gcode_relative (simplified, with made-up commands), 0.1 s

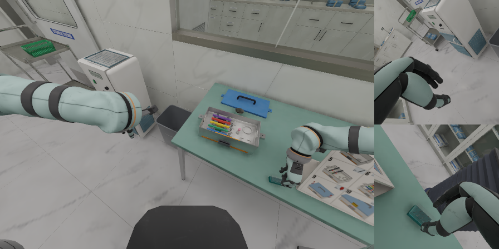R 286 -382 58, 13 -4 -99, -95 28 -14, 22, tips 12 15 105, 13 63 106, 5 37 62. L 387 204 227, 0 0 -100, -64 -76 0, 24, tips 12 -21 105, 18 -57 105, 4 -57 105. Base. Head 0 44. Camera 140 -1 581, 62 0 -78, 0 -100 0

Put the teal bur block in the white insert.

T1 G91 G1 X-0.9 Y0.0 Z-7.0
T2 G91 G1 X0.0 Y0.0 Z0.0 A0.0 B0.0 C0.0 S23.1
